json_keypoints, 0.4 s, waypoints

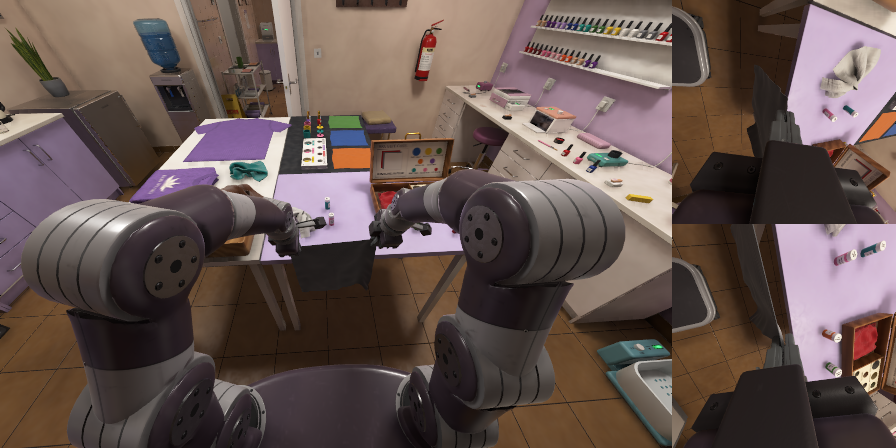R 453 -153 992, 36 14 -92, 93 0 36, 6. L 447 88 988, 37 -6 -93, 93 1 37, 2. Base. Camera 22 -5 1506, 70 -4 -71, -6 -100 0
{"right": {"points": [410.2, -169.2, 1102.7, 441.3, -152.7, 987.3, 465.5, -152.6, 996.7]}, "left": {"points": [402.7, 94.7, 1099.0, 457.1, 87.7, 991.7, 436.8, 87.4, 983.7]}, "base": [0.0, 0.0, 0.000]}

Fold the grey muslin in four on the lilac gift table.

{"right": {"points": [425.0, -212.6, 1103.7, 459.6, -197.3, 989.4, 478.2, -197.3, 996.8]}, "left": {"points": [419.7, 53.1, 1098.5, 473.2, 45.4, 990.9, 454.6, 45.3, 983.5]}, "base": [-0.1, 0.0, 0.000]}
